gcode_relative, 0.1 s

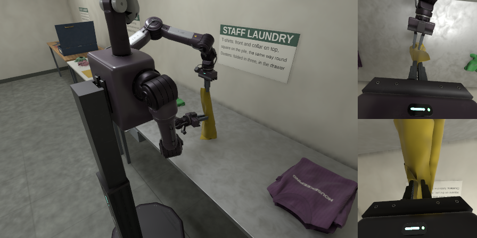R 536 23 999, 98 -13 -14, 14 99 0, 18. L 547 28 1185, 0 0 -100, 1 100 0, 2. Base. Camera -244 -774 1693, 49 69 -54, 80 -60 -4

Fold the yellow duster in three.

T1 G91 G1 X-1.8 Y0.1 Z0.1
T2 G91 G1 X0.0 Y0.0 Z0.0 A0.0 B0.0 C0.0 S4.0
